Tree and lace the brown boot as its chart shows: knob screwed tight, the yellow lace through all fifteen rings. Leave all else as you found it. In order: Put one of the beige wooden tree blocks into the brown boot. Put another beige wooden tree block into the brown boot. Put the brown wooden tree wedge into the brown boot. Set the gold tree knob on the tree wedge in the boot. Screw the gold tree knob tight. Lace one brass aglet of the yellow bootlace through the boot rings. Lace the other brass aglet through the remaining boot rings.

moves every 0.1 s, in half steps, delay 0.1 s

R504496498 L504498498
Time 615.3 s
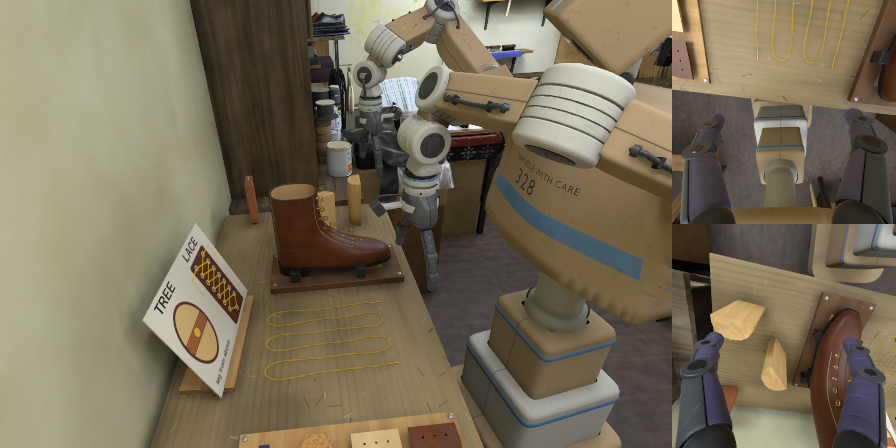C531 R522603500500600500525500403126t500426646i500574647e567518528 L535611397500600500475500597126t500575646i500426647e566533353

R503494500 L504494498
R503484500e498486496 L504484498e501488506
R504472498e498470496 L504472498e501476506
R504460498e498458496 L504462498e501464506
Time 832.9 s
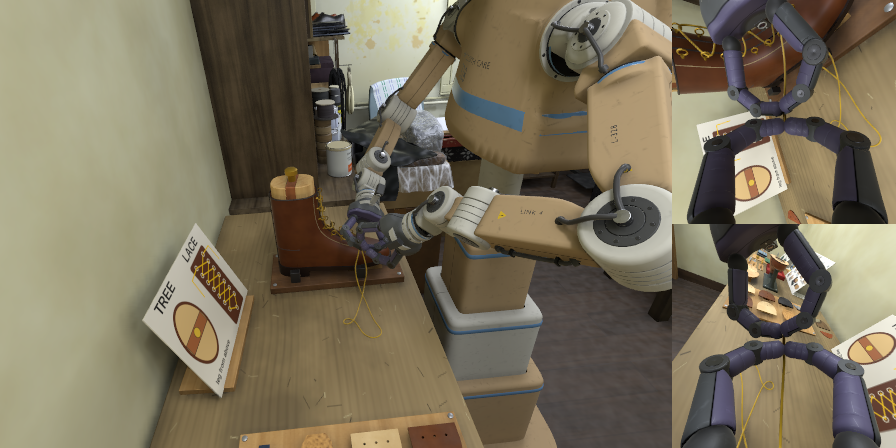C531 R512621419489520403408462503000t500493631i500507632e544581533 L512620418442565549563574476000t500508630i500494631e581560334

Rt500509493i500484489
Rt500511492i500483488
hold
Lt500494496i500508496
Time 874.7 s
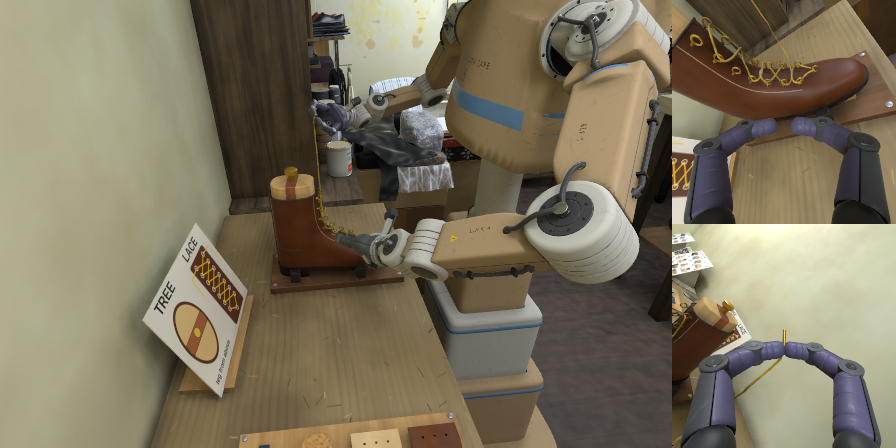C531 R484578511446480419451429550000t500493631i500507631e577575583 L507625429465547581586551508012t500515630i500486631e569562341

R507614446535488503500 L492494529491492516500
R505598435532484503500 L485490548484486526500
R505582427528480505500 L480488562479482532500
R506572423526478504500 L480488569477480535500
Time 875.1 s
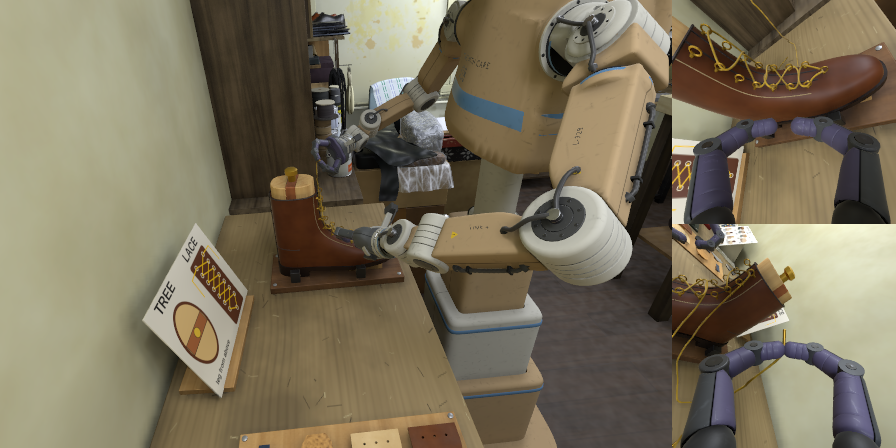C531 R485605500453499412451418527000t500493631i500507631e568577578 L505624435455548575579560509012t500515630i500486631e569566343

R507564421525478503500 L477488570479480536500
R507556421522480504500 L477490570479480536500
R507548421519484504500 L477492567478480534500e496556591
R507530431513488502500 L476498554484484526500
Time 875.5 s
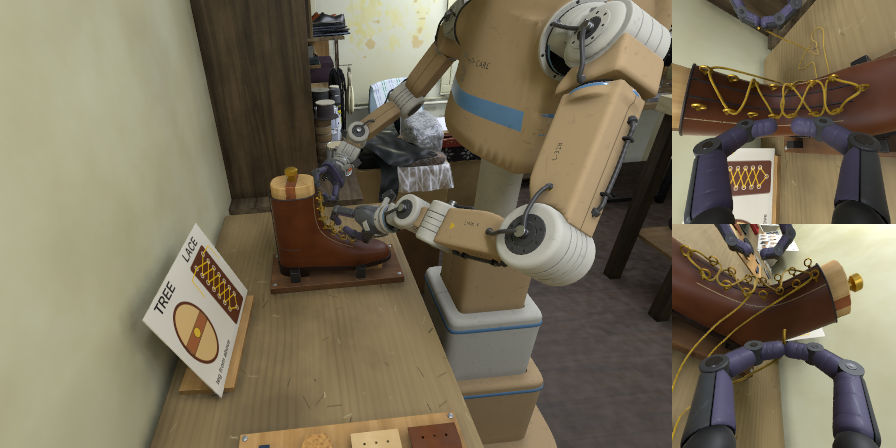C531 R486620483467513406451413505000t500493631i500507631e555578567 L499622450433544560560580507012t500515630i500486631e569578357

R506510447507494500500 L476502537491490516500
R506502457t500507495i500488493 L479506526
R507498466503500500500t500505497i500492495 L481506516498498503500
R506496482t500504497i500493496 L488502506
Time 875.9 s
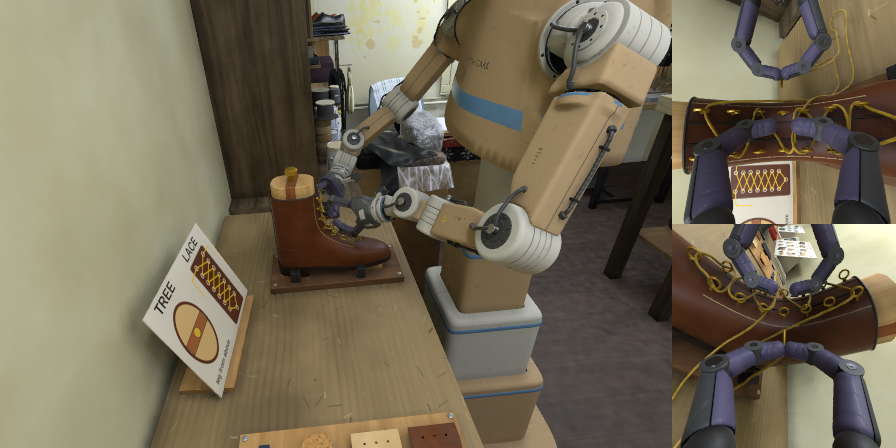C531 R487625470473518406452412497000t500493631i500507631e550580559 L493623459424540551549587505012t500515630i500486631e567584371

hold
L503498500
hold
hold
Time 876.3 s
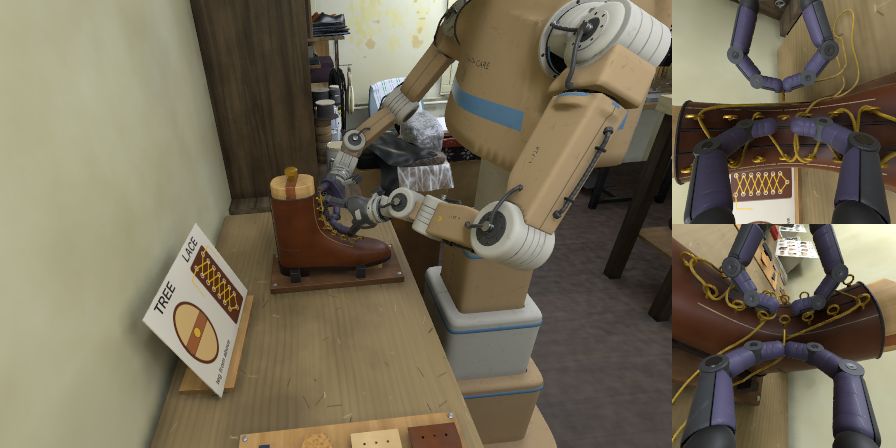C531 R488625468473519406452412496000t500493631i500507631e550580558 L491623460423540550548588504012t500515630i500486631e567584373

Lt500499501
R501496498
R501494496
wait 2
Lt500501500
